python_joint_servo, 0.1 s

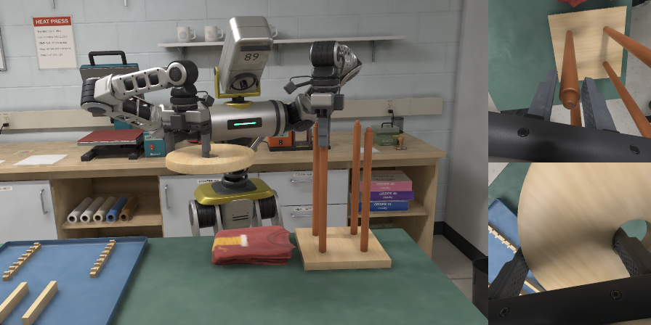R joints 130 51 -106 103 -62 100 -88, 401 -237 293, 0 1 -100, 67 74 1, 91. L joints 129 11 -118 59 132 -95 95, 511 86 326, 0 1 -100, -81 59 0, 29. Torso joints 383. Base. Camera 1479 -404 553, -93 27 -25, 29 96 -3
right.servo_j([2.272, 0.899, -1.852, 1.792, -1.088, 1.744, -1.534])
right.gripper.move(0.091)
left.servo_j([2.256, 0.187, -2.063, 1.037, 2.303, -1.666, 1.656])
left.gripper.move(0.029)
torso.move(0.383)
base.move(0.000, 0.000, 0.000)

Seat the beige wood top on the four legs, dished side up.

right.servo_j([2.275, 0.905, -1.848, 1.796, -1.087, 1.740, -1.534])
right.gripper.move(0.081)
left.servo_j([2.279, 0.176, -2.114, 1.041, 2.350, -1.647, 2.162])
